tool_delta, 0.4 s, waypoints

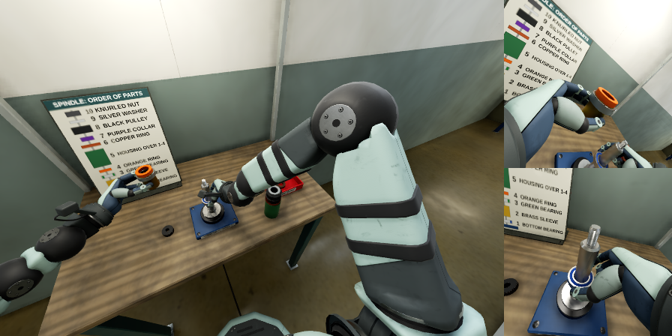R -146 482 355, -57 82 -6, -9 1 100, 27, tips 13 12 104, 13 66 105, 5 38 53, -8 36 47. L -292 348 320, 86 3 51, 51 0 -86, 31, tips 13 -15 105, 20 -59 105, 5 -59 105, -8 -36 47. Base. Camera 603, 0 69 73, 100 0 0

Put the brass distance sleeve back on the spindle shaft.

R475500535499501501485t501513498i501486498m500500500r500500500 L501500500500500500485t502482496i499508498m501508497r500500500 B500500500
